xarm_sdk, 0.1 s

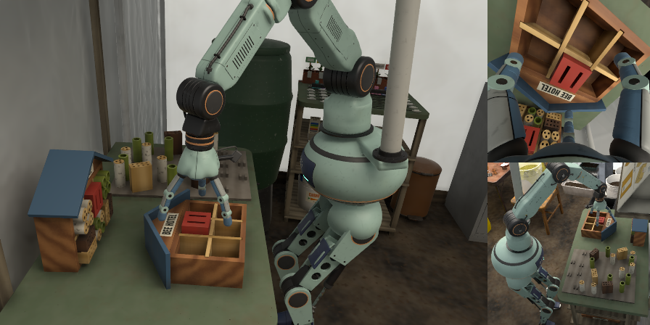R 415 373 117, 1 3 -100, 12 99 3, 142, tips 0 -81 147, 70 40 147, -70 41 147. Base. Camera 407 1110 581, -11 -90 -43, -99 9 7
arm.set_servo_cartesian([415.5, 372.8, 116.8, 178.3, 0.4, 173.2])
arm.set_gripper_position(850)
arm.move_thumb(0.0, -81.3, 146.8)
arm.move_index(70.2, 40.5, 146.9)
arm.move_middle(-69.9, 40.5, 146.8)
base.move(0.0, 0.0, 0.0)

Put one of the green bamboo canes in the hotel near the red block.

arm.set_servo_cartesian([416.2, 371.2, 117.3, 178.3, 0.3, 173.2])
arm.move_thumb(0.0, -79.1, 146.9)
arm.move_index(68.2, 39.4, 146.7)
arm.move_middle(-67.9, 39.4, 146.6)
base.move(-0.1, -0.1, 0.0)
